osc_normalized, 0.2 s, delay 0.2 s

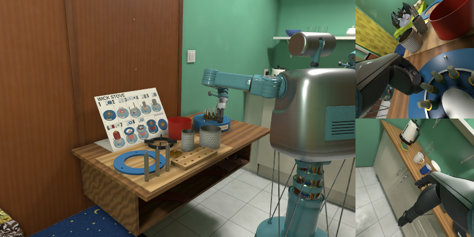R 424 -521 283, 0 0 -100, 88 -48 0, 96, tips 15 -12 123, 21 106 124, 4 106 125. L 408 351 81, 0 -1 -100, 94 -33 0, 28, tips 16 -24 125, 21 -68 126, 4 -67 125. Base. Camera -1010 933 538, 94 -21 -29, -21 -98 2

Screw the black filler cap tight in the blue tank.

[0.000, 0.000, 0.000, 0.000, 0.000, 0.000, -1.00, 0.000, 0.000, 0.000, 0.000, 0.000, 0.000, 0.000, 0.000, 0.000, 0.000, 0.000, 0.000, 0.000, 0.000, 0.000, 0.21, -0.006, 0.017, 0.000, 0.000, -0.032, 0.001, 0.000, -0.022, 0.000, 0.000, 0.000, 0.000]
